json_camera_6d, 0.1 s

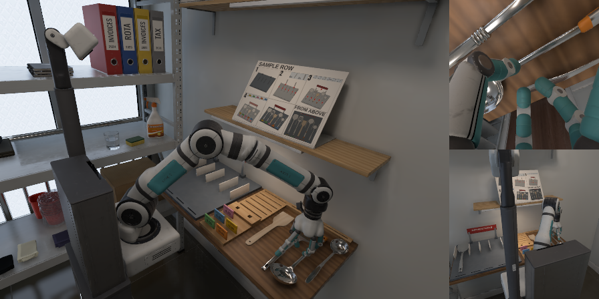R 289 365 913, -9 92 39, 67 35 -66, 26, tips 0 -21 146, 113 -37 129, 13 17 146, -13 16 147, -109 -35 132. Base. Camera 748, 6 -91 -41
{"arm": {"position": [0.289, 0.365, 0.913], "rotation": [0.740, -0.200, 0.642, 0.667, 0.348, -0.659], "gripper": 0.026, "thumb": [0.000, -0.021, 0.146], "index": [0.113, -0.037, 0.129], "middle": [0.013, 0.017, 0.146], "ring": [-0.013, 0.016, 0.147], "little": [-0.109, -0.035, 0.132]}, "base": [0.000, 0.000, 0.000]}

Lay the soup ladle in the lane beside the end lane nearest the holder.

{"arm": {"position": [0.293, 0.366, 0.910], "rotation": [0.750, -0.194, 0.632, 0.655, 0.345, -0.672], "gripper": 0.026, "thumb": [0.000, -0.021, 0.147], "index": [0.114, -0.037, 0.128], "middle": [0.013, 0.017, 0.147], "ring": [-0.013, 0.017, 0.147], "little": [-0.113, -0.036, 0.129]}, "base": [0.000, 0.000, 0.000]}
